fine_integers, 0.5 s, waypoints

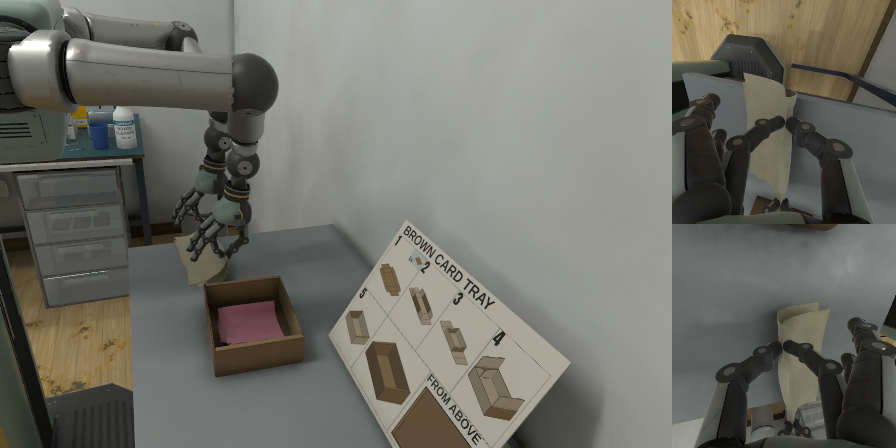R 417 -57 67, -21 0 -98, -98 -5 21, 0, tips 0 -10 145, 23 78 145, 0 6 147, -23 78 145. L 403 130 68, -20 0 -98, 98 4 -20, 0, tips 0 11 145, 23 -77 145, 0 -6 147, -23 -78 145. Base. Camera 222 -1063 670, 39 80 -45, 91 -40 8
41665,-5693,6718,21608,-20627,-2305,0,0,-1040,14451,2303,7755,14507,0,637,14663,-2303,7754,14508,40325,12994,6812,-20713,-21585,2053,0,0,1106,14483,2303,-7744,14484,0,-642,14711,-2303,-7794,14495,0,0,0

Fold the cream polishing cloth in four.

44524,-5628,4461,21157,-19948,-3305,0,0,-261,14194,2303,7798,14530,0,-556,14109,-2303,7797,14531,42716,13034,4573,-19988,-21176,2980,0,0,344,14219,2303,-7752,14477,0,575,14164,-2303,-7802,14489,-3,-1,3
